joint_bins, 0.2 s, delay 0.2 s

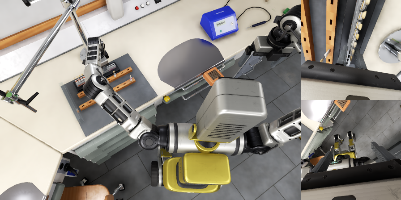R joints 169 28 -123 80 -27 115 -134, 295 -172 427, 0 0 -100, 0 -100 0, 110. L joints -51 131 21 60 -48 74 -67, 492 508 67, 0 0 -100, 83 56 0, 20. Torso joints 353. Base. Camera -135 212 1033, 40 1 -92, 3 -100 0

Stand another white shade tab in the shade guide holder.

128 128 128 128 128 128 128 255 135 130 127 125 129 137 127 46 128 128 128 128
